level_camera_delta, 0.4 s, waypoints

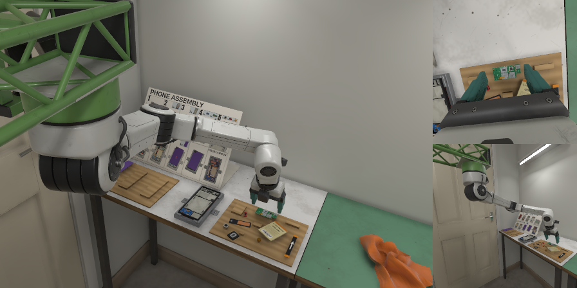R 213 740 910, 16 94 32, 89 0 -45, 79. Base. Camera 1597, 3 50 87, 100 -6 0

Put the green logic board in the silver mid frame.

R504526506499501499500
